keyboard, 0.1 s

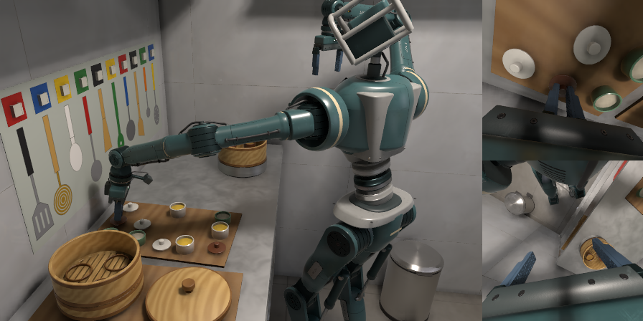R 314 261 1381, 0 100 0, -80 0 -60, 110. L -398 672 1043, -17 99 -3, 10 -1 -99, 14. Base. Camera 711, 0 41 91, 100 -1 0

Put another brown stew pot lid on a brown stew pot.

L> d11 r13 w12 x5
